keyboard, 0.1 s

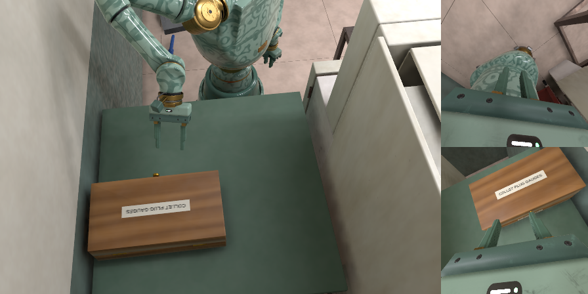R -166 1010 589, -6 76 -64, -100 0 10, 60. L 207 1571 1384, 0 100 1, 67 1 -74, 24. Base. Camera 2086, -2 87 50, 100 2 0

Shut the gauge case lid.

esc
